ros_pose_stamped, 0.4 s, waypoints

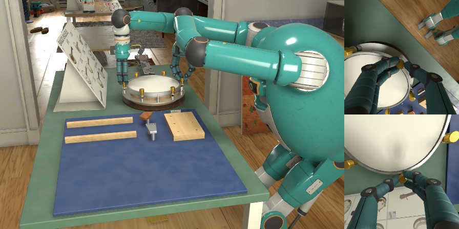R 644 -140 89, 0 0 -100, 10 100 0, 9, tips 0 -14 145, 12 12 146, -12 12 146. L 412 -156 88, 0 0 -100, -71 70 0, 9, tips 0 14 145, 12 -13 146, -12 -12 146. Base. Camera 601 1279 568, -9 -91 -41, -99 10 0
right_pose: {position: {x: 0.6441, y: -0.1396, z: 0.0888}, orientation: {x: 0.049, y: 0.999, z: 0.000, w: 0.001}}
right_gripper: {position: 0.0087}
right_thumb: {thumb_x: 0.0000, thumb_y: -0.0140, thumb_z: 0.1452}
right_index: {index_x: 0.0115, index_y: 0.0116, index_z: 0.1456}
right_middle: {middle_x: -0.0115, middle_y: 0.0119, middle_z: 0.1458}
left_pose: {position: {x: 0.4116, y: -0.1557, z: 0.0882}, orientation: {x: 0.388, y: -0.922, z: -0.001, w: 0.000}}
left_gripper: {position: 0.0089}
left_thumb: {thumb_x: 0.0000, thumb_y: 0.0137, thumb_z: 0.1451}
left_index: {index_x: 0.0115, index_y: -0.0127, index_z: 0.1457}
left_middle: {middle_x: -0.0115, middle_y: -0.0119, middle_z: 0.1460}
base: {forward: 0.0000, left: 0.0000, turn_left: 0.000}

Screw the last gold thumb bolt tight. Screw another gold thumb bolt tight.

right_pose: {position: {x: 0.6447, y: -0.1391, z: 0.0890}, orientation: {x: 0.005, y: 1.000, z: 0.003, w: 0.002}}
right_gripper: {position: 0.0142}
right_thumb: {thumb_x: 0.0000, thumb_y: -0.0161, thumb_z: 0.1447}
right_index: {index_x: 0.0115, index_y: 0.0141, index_z: 0.1456}
right_middle: {middle_x: -0.0115, middle_y: 0.0144, middle_z: 0.1458}
left_pose: {position: {x: 0.4123, y: -0.1560, z: 0.0884}, orientation: {x: 0.428, y: -0.904, z: -0.002, w: 0.000}}
left_gripper: {position: 0.0143}
left_thumb: {thumb_x: 0.0000, thumb_y: 0.0158, thumb_z: 0.1451}
left_index: {index_x: 0.0115, index_y: -0.0151, index_z: 0.1456}
left_middle: {middle_x: -0.0115, middle_y: -0.0143, middle_z: 0.1459}
